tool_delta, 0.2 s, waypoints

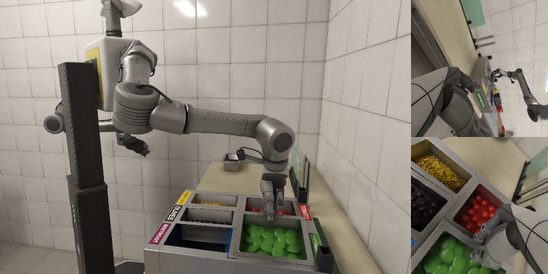R 175 363 651, -2 93 -37, 23 36 90, 3, tips 16 34 135, 26 52 135, 6 53 135, -12 47 60. L -334 275 1165, 3 -24 -97, -90 -43 8, 104, tips 9 10 133, 25 -112 135, 6 -113 135, -11 -113 131. Base. Camera 490, 0 21 98, 100 1 0

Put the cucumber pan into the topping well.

R500500498494500499498t500501499i500502500m500502500r500499500 L500500500t500500500i500500500m500500500 B500500500
